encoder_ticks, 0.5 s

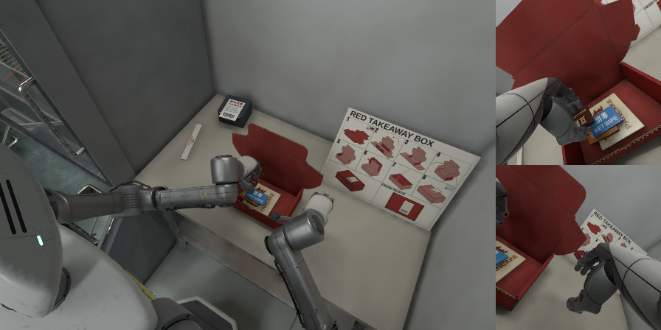R joints 16 40 -35 127 6 -80 53, 577 -235 953, 18 0 -98, 98 -1 18, 57, tips 13 14 134, 25 87 136, 7 87 135, -11 87 131. L joints 32 12 -49 104 1 -93 58, 601 11 907, 0 1 -100, -100 0 0, 36, tips 14 -25 134, 25 -77 135, 7 -77 135, -12 -77 131. Torso joints 811. Base. Camera 119 -300 1827, 48 32 -82, 53 -85 -2
2230,2502,1645,3490,2115,1132,2656,57,13,14,134,25,87,136,7,87,135,-11,87,131,2410,2186,1488,3228,2054,986,2713,36,14,-25,134,25,-77,135,7,-77,135,-12,-77,131,811,0,0,2048

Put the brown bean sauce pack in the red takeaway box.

2230,2502,1645,3491,2115,1131,2656,57,12,14,134,25,88,136,7,86,135,-11,87,131,2456,2177,1370,3127,2070,1060,2840,21,15,-38,131,24,-70,133,7,-73,134,-11,-75,131,810,0,0,2048
